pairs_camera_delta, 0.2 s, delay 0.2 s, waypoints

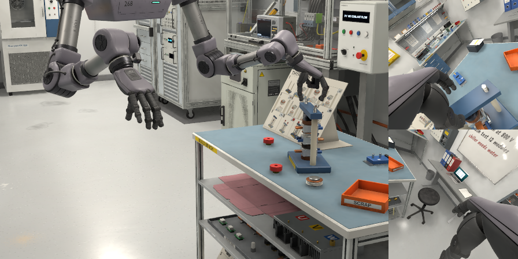R -135 -26 1476, 1 97 25, 71 17 -69, 96, tips 15 -12 123, 26 105 124, 5 106 125, -16 106 122, -40 102 103. L 420 -115 2023, 2 97 25, -100 2 -1, 56, tips 15 -12 124, 24 -82 125, 5 -82 125, -11 -40 66, -27 -38 59. Base. Camera 657, -1 -97 -25

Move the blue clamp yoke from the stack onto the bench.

R: position x=+0 y=+0 z=-1 | L: position x=-1 y=+12 z=+3 rotation rx=-0.1 ry=+0.0 rz=+0.0 grip=+1 thumb thumb_x=+0 thumb_y=-1 thumb_z=+0 index index_x=+0 index_y=+0 index_z=+0 middle middle_x=+0 middle_y=+0 middle_z=+0 ring ring_x=+0 ring_y=+0 ring_z=+0 little little_x=+0 little_y=+0 little_z=+0 | base forward=+0 left=+0 turn_left=+0.0
